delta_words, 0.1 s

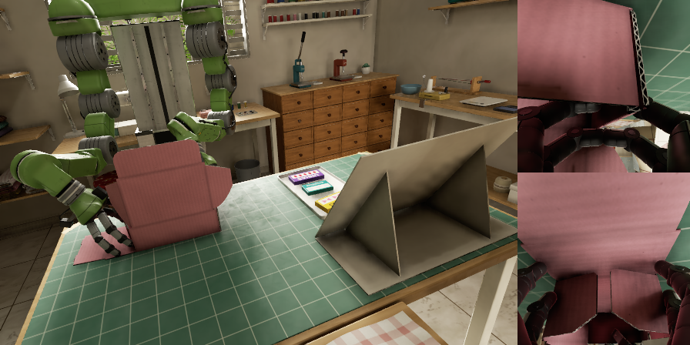R -386 429 639, 56 82 11, -20 0 98, 114, tips 21 -68 144, 18 63 146, -18 77 146, -18 -64 147. L -159 394 693, 35 68 -64, 88 0 47, 6, tips 19 12 130, 18 -10 129, -18 -6 127, -18 6 126. Base. Camera 453, -4 41 91, 100 9 0

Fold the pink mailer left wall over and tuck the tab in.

R right 1 down 6 tipaway 0 close 15t501505500i500495501m500494502r500505502 L down 11 away 1 tipaway 1 close 6t500500499i500501499m500501499r500499500 B500500500
